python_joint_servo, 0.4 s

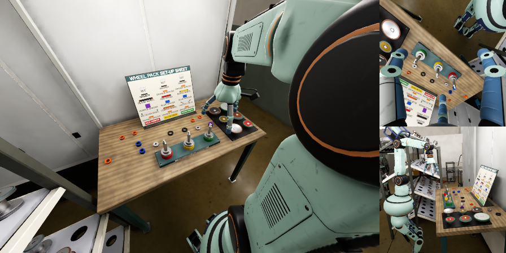R joints 36 -9 107 5 75 -127, 287 -191 1201, 0 0 -100, 0 100 0, 142, tips 0 -82 147, 71 41 147, -71 41 147. Torso joints 281. Base. Head -36 44. Camera 38 162 1536, 58 -43 -69, -59 -80 0
arm.servo_j([0.624, -0.153, 1.871, 0.080, 1.317, -2.211])
arm.gripper.move(0.142)
arm.move_thumb(0.000, -0.082, 0.147)
arm.move_index(0.071, 0.041, 0.147)
arm.move_middle(-0.071, 0.041, 0.147)
torso.move(0.281)
base.move(0.000, 0.000, 0.000)
head.move(-0.636, 0.764)

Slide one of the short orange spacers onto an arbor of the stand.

arm.servo_j([0.626, -0.155, 1.872, 0.080, 1.318, -2.213])
base.move(0.088, -0.064, -0.084)
